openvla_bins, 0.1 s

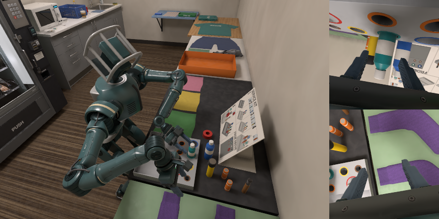R 62 276 664, 44 75 50, -23 63 -74, 68. L 126 202 962, 76 64 -11, 55 -54 64, 60. Base. Camera 863, -2 -77 -64

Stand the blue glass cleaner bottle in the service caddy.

128 128 128 128 128 128 158 123 118 128 128 128 128 139 128 128 128
